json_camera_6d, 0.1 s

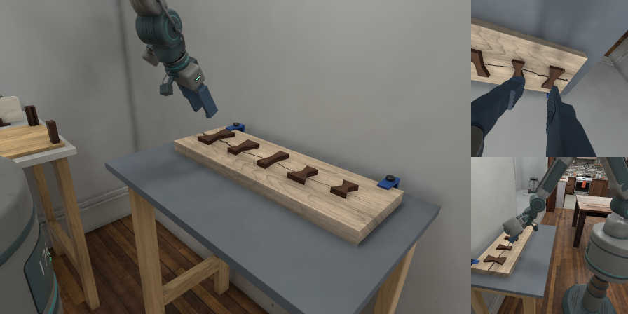R -102 -142 880, 25 56 79, -72 -44 54, 44. Base. Camera 405, 2 -91 -41
{"arm": {"position": [-0.102, -0.142, 0.880], "rotation": [-0.646, 0.705, -0.293, -0.720, -0.435, 0.540], "gripper": 0.044}, "base": [0.000, 0.000, 0.000]}

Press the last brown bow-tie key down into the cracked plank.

{"done": true}
